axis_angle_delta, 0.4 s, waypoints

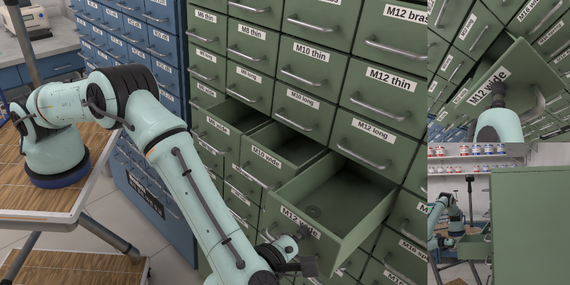R 901 -354 74, 71 71 0, 58 -58 -58, 40. Camera 752 -784 580, -5 81 -59, 100 7 0

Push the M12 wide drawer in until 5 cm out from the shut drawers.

position: 4.3 4.4 0.0; rotation: 0.27 -0.60 0.76 0.1
